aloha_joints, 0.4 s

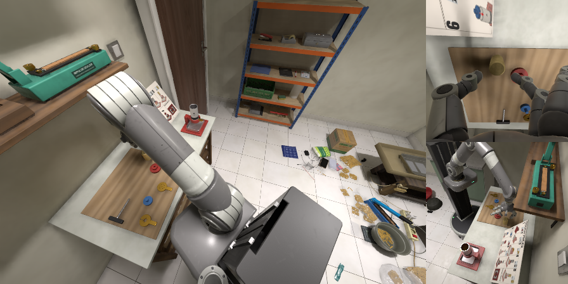R joints -14 39 -12 91 -7 60 135, 654 56 934, 0 0 -100, -89 -47 0, 61, tips 0 -43 176, 30 125 157, 0 41 178, -30 122 159. Torso joints 765. Base. Camera -7 104 1627, 44 -43 -79, -71 -71 0
[-0.241, 0.674, -0.204, 1.597, -0.116, 1.043, 2.355, 0.40, 0.000, -0.043, 0.176, 0.030, 0.125, 0.157, 0.000, 0.041, 0.178, -0.030, 0.122, 0.159, 0.765, 0.000, 0.000, 0.000]

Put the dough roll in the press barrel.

[-0.237, 0.703, -0.199, 1.612, -0.089, 0.989, 2.361, 0.41, 0.000, -0.044, 0.176, 0.030, 0.125, 0.157, 0.000, 0.042, 0.178, -0.030, 0.125, 0.157, 0.765, 0.000, 0.000, 0.000]
